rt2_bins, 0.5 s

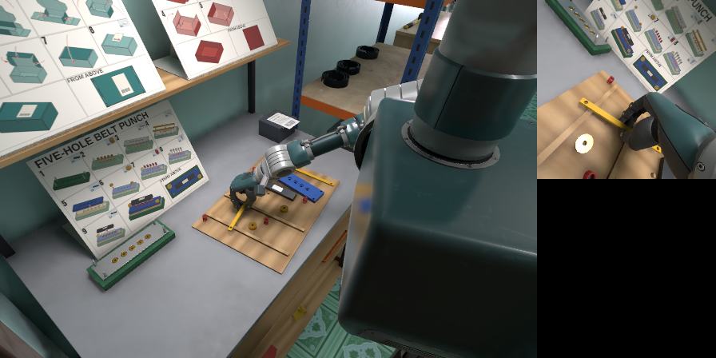R 393 -367 32, 0 1 -100, 100 -6 0, 6, tips 15 36 124, 23 57 126, 6 57 125, -10 41 58, -21 40 53. Base. Camera 141 264 736, 20 -73 -66, -96 -29 3

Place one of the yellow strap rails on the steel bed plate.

0 128 128 166 128 128 128 255 128 128 129 128 128 128 128 128 128 128 129 127 128 129 127 128 128 128
